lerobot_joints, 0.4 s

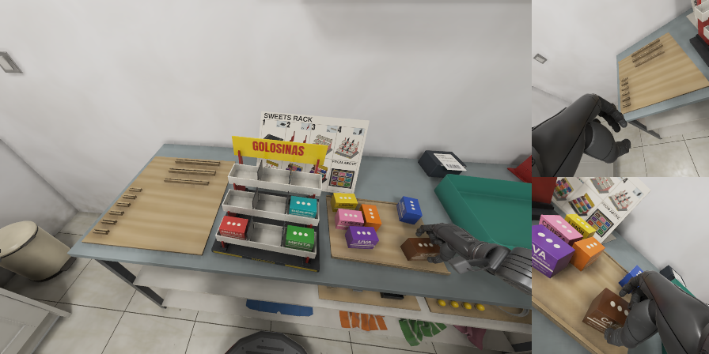R joints 88 92 -118 111 33 -18 55, 410 -442 63, 20 2 -98, 97 9 21, 40, tips 15 9 124, 15 84 126, 6 44 74, -10 40 66, -21 39 59. L joints 108 136 -71 139 93 -84 19, 167 479 292, 0 0 -100, -96 -29 0, 18, tips 13 -29 124, 21 -62 125, 4 -62 125, -10 -40 66, -22 -39 60. Torso joints 314. Base. Camera 84 7 610, 73 7 -68, 9 -100 0
{"right_j1.pos": 87.9, "right_j2.pos": 92.2, "right_j3.pos": -118.0, "right_j4.pos": 111.2, "right_j5.pos": 33.2, "right_j6.pos": -18.2, "right_j7.pos": 54.7, "right_grip.pos": 41, "right_thumb_x.pos": 14.9, "right_thumb_y.pos": 9.2, "right_thumb_z.pos": 124.4, "right_index_x.pos": 15.4, "right_index_y.pos": 83.8, "right_index_z.pos": 125.8, "right_middle_x.pos": 6.3, "right_middle_y.pos": 43.6, "right_middle_z.pos": 74.2, "right_ring_x.pos": -10.1, "right_ring_y.pos": 40.1, "right_ring_z.pos": 66.1, "right_little_x.pos": -21.2, "right_little_y.pos": 38.6, "right_little_z.pos": 59.3, "left_j1.pos": 108.0, "left_j2.pos": 136.0, "left_j3.pos": -71.2, "left_j4.pos": 138.5, "left_j5.pos": 92.7, "left_j6.pos": -84.1, "left_j7.pos": 18.7, "left_grip.pos": 19, "left_thumb_x.pos": 13.4, "left_thumb_y.pos": -28.9, "left_thumb_z.pos": 124.4, "left_index_x.pos": 21.3, "left_index_y.pos": -62.4, "left_index_z.pos": 125.2, "left_middle_x.pos": 4.4, "left_middle_y.pos": -62.1, "left_middle_z.pos": 125.2, "left_ring_x.pos": -10.0, "left_ring_y.pos": -40.1, "left_ring_z.pos": 66.1, "left_little_x.pos": -21.6, "left_little_y.pos": -39.2, "left_little_z.pos": 60.1, "t1.pos": 313.6, "forward.pos": 0.0, "left.pos": 0.0, "turn_left.pos": 0.0}

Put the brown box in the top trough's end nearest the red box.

{"right_j1.pos": 87.7, "right_j2.pos": 91.8, "right_j3.pos": -118.7, "right_j4.pos": 110.8, "right_j5.pos": 30.4, "right_j6.pos": -17.7, "right_j7.pos": 57.5, "right_grip.pos": 39, "right_thumb_x.pos": 14.9, "right_thumb_y.pos": 12.2, "right_thumb_z.pos": 124.4, "right_index_x.pos": 14.9, "right_index_y.pos": 81.9, "right_index_z.pos": 125.8, "right_middle_x.pos": 6.2, "right_middle_y.pos": 43.8, "right_middle_z.pos": 73.9, "right_ring_x.pos": -9.8, "right_ring_y.pos": 39.9, "right_ring_z.pos": 66.4, "right_little_x.pos": -20.9, "right_little_y.pos": 38.6, "right_little_z.pos": 59.3, "left_j1.pos": 108.0, "left_j2.pos": 136.1, "left_j3.pos": -71.2, "left_j4.pos": 138.5, "left_j5.pos": 92.7, "left_j6.pos": -84.1, "left_j7.pos": 18.6, "left_grip.pos": 19, "left_thumb_x.pos": 14.0, "left_thumb_y.pos": -28.9, "left_thumb_z.pos": 124.5, "left_index_x.pos": 21.4, "left_index_y.pos": -62.4, "left_index_z.pos": 125.2, "left_middle_x.pos": 4.7, "left_middle_y.pos": -62.5, "left_middle_z.pos": 125.2, "left_ring_x.pos": -9.8, "left_ring_y.pos": -40.2, "left_ring_z.pos": 66.6, "left_little_x.pos": -21.4, "left_little_y.pos": -39.3, "left_little_z.pos": 60.1, "t1.pos": 313.6, "forward.pos": 0.0, "left.pos": -0.1, "turn_left.pos": 0.0}
